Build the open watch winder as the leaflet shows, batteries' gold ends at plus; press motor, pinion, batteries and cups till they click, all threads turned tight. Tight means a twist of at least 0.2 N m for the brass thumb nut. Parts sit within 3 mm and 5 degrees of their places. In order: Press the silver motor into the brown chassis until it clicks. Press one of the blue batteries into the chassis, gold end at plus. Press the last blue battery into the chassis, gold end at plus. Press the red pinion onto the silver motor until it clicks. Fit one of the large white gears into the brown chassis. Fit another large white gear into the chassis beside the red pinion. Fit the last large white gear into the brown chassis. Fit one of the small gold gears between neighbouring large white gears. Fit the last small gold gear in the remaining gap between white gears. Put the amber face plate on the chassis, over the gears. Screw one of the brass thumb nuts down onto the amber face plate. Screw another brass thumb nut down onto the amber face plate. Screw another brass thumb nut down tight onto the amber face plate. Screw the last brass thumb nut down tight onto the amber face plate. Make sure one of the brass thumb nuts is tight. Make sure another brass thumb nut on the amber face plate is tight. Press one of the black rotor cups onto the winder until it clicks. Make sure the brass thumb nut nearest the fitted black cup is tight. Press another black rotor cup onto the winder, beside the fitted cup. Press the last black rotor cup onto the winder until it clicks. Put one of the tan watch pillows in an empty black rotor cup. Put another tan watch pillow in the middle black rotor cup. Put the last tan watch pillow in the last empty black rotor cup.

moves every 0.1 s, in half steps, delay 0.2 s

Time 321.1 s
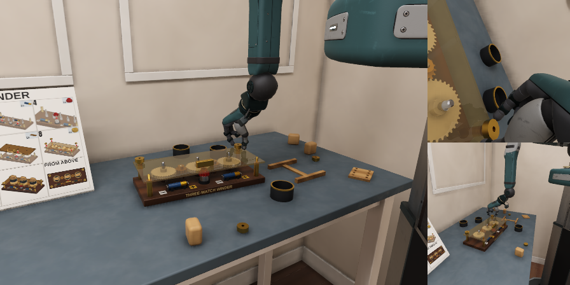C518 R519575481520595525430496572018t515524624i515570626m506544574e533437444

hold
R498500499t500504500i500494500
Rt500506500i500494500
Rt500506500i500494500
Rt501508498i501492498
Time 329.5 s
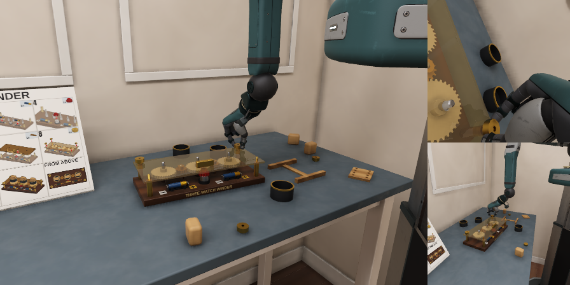C518 R519575481519596522433496574008t515531624i517563625m507544564e534436444

R503498503489528517500
R503498503489526517500t507533485i504469485
R503498503489528517500
R505498504490530520500t510533486
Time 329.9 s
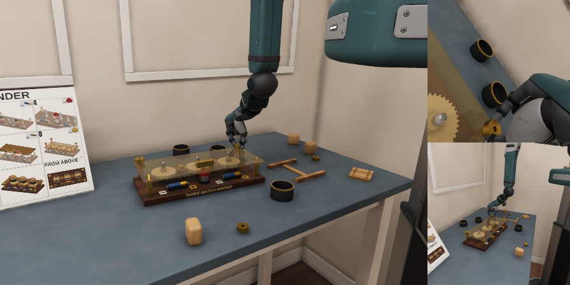C518 R519575481510599511448496585008t511531623i517563625m507545563e535435445

R505498504492530521500
R507498504492528519500t513533485
R506498502497518512500
hold
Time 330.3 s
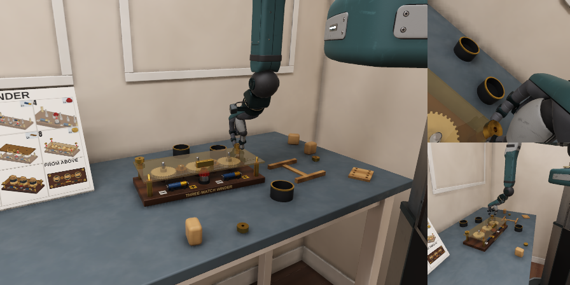C518 R519575481497600503468497595007t508531623i517562625m507545563e537436445

Rt516534485
hold
Rt513526490i502477490
Rt505509498i500492497
Rt500499500i500501500
Rt500497500i501503500
Rt501495500i501505500
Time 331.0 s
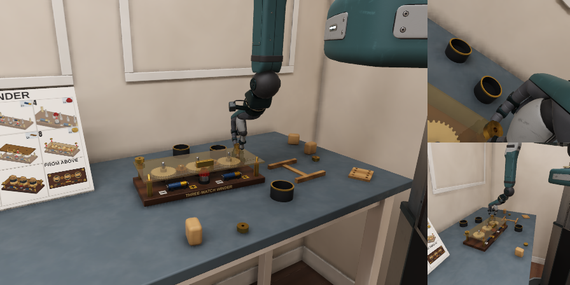C518 R519575481494600502473496596008t507530623i517562625m507545563e537436445

Rt505493500i500507500m500499505
Rt506495501i498507501m500499506
Rt506498501i498503501m500500506
Ri498500500m500500506
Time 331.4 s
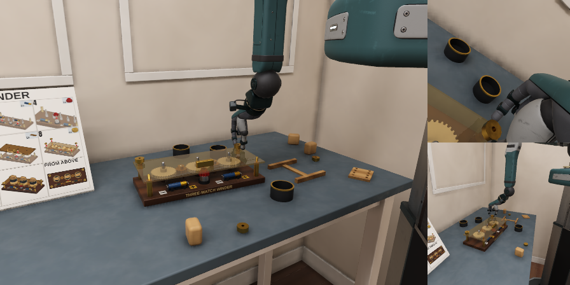C518 R519575481493600502473496596017t510524623i517569625m507544565e537436445

Ri499498500m500500505
Rt501501500m499499504
R500500500m499500502
Rt501500500
